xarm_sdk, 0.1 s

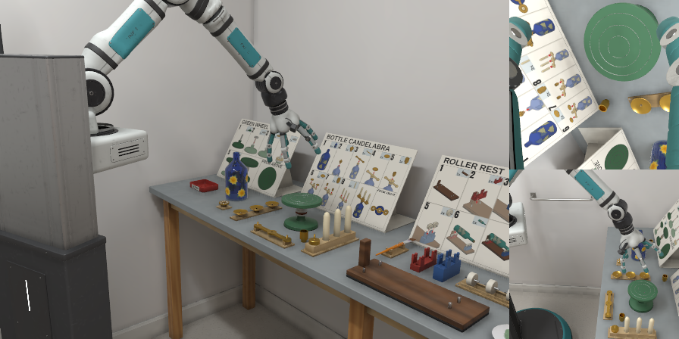R 631 -324 266, 37 -21 -91, 19 97 -14, 158, tips 0 -90 147, 86 -28 147, 53 73 147, -53 73 147, -85 -28 147. Camera -773 -975 601, 84 48 -25, 50 -87 1
arm.set_servo_cartesian([631.4, -323.8, 266.3, -171.1, 23.4, 172.3])
arm.set_gripper_position(850)
arm.move_thumb(0.0, -89.8, 146.7)
arm.move_index(85.5, -27.9, 146.7)
arm.move_middle(52.8, 72.8, 146.7)
arm.move_ring(-52.8, 72.8, 146.7)
arm.move_little(-85.5, -27.9, 146.7)

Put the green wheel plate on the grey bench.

arm.set_servo_cartesian([631.1, -323.6, 246.4, -171.1, 23.4, 172.3])
